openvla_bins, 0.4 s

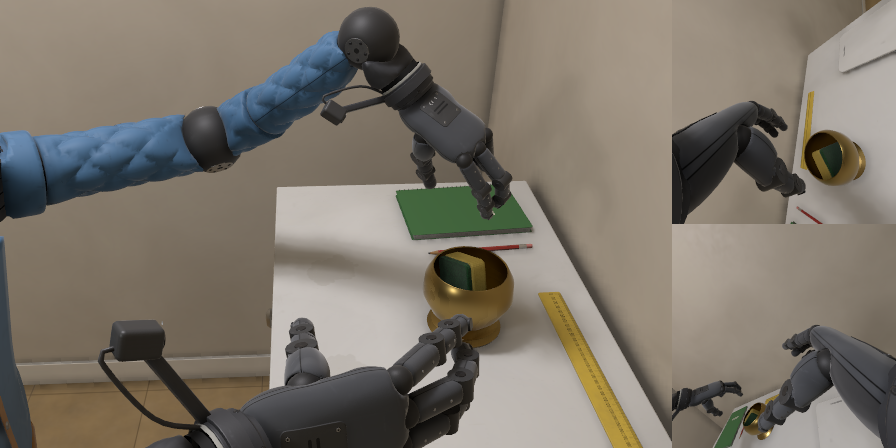R 31 84 519, 26 -32 91, 96 3 -26, 96, tips 17 -13 122, 29 106 124, 6 107 125, -18 107 121. L 155 -42 889, 27 66 70, -72 -34 60, 78, tips 16 0 124, 28 -94 125, 6 -94 125, -13 -40 66. Camera 671, 0 -84 -55

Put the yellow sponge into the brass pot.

128 128 128 128 128 128 255 128 128 128 128 128 128 128 128 128 128 128 128 117 118 120 108 118 144 208 128 128 128 128 128 128 128 128 128 128 128 128
